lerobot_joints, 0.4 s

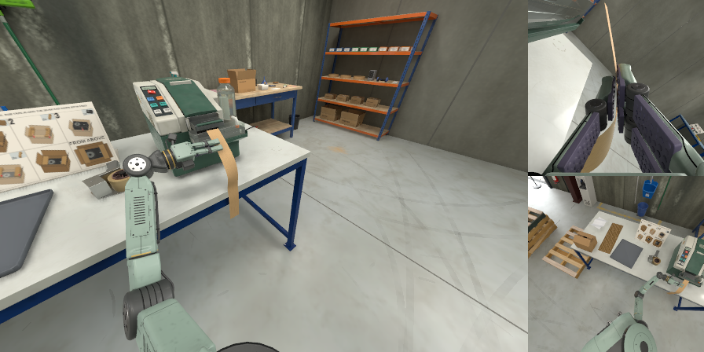R joints -46 57 31 84 70 73 -3, 856 31 175, 44 -90 0, -59 -29 76, 1. Torso joints 608. Base. Head -12 35. Camera 242 -18 455, 80 -17 -57, -21 -98 0
{"j1.pos": -45.8, "j2.pos": 57.4, "j3.pos": 30.8, "j4.pos": 84.0, "j5.pos": 70.4, "j6.pos": 72.9, "j7.pos": -3.0, "grip.pos": 1, "t1.pos": 607.8, "forward.pos": 0.0, "left.pos": 0.0, "turn_left.pos": 0.0, "pan.pos": -11.9, "tilt.pos": 34.9}

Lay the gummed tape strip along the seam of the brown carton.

{"j1.pos": -49.5, "j2.pos": 55.5, "j3.pos": 32.9, "j4.pos": 94.9, "j5.pos": 70.9, "j6.pos": 70.7, "j7.pos": -22.8, "grip.pos": 0, "t1.pos": 608.0, "forward.pos": 0.0, "left.pos": 0.3, "turn_left.pos": 0.0, "pan.pos": -12.0, "tilt.pos": 34.9}
